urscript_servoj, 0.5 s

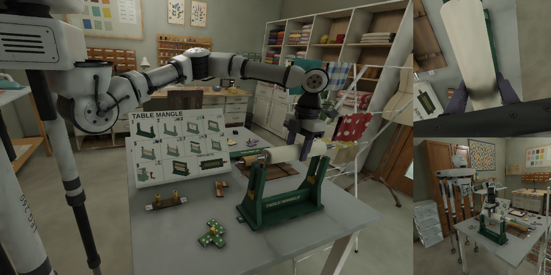R joints -30 107 97 82 72 85 -52, 813 -110 226, 0 0 -100, 3 -100 0, 47. Torso joints 684. Base. Camera 341 -529 500, 34 86 -39, 94 -34 6
servoj([-0.5305, 1.8730, 1.6971, 1.4362, 1.2525, 1.4901, -0.9082])
rq_move(145)
set_torso([0.684])
set_base([0.000, 0.000, 0.0000])

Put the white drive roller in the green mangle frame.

servoj([-0.5306, 1.8142, 1.7484, 1.4625, 1.3057, 1.4235, -0.9257])
rq_move(168)
set_base([0.000, 0.000, 0.0002])
